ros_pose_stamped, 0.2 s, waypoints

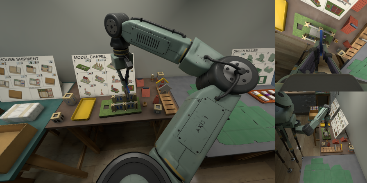R 633 24 1053, 0 -1 -100, 40 -91 1, 6. Base. Head -5 43. Camera 239 -7 1346, 73 -7 -68, -9 -100 0
pose: {position: {x: 0.6334, y: 0.0244, z: 1.0534}, orientation: {x: 0.978, y: 0.207, z: 0.000, w: 0.003}}
gripper: {position: 0.0061}
base: {forward: 0.0000, left: 0.0000, turn_left: 0.000}
head: {pan: -0.089, tilt: 0.746}

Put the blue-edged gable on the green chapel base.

pose: {position: {x: 0.6315, y: 0.0650, z: 1.0544}, orientation: {x: 0.992, y: 0.125, z: 0.000, w: 0.001}}
gripper: {position: 0.0001}
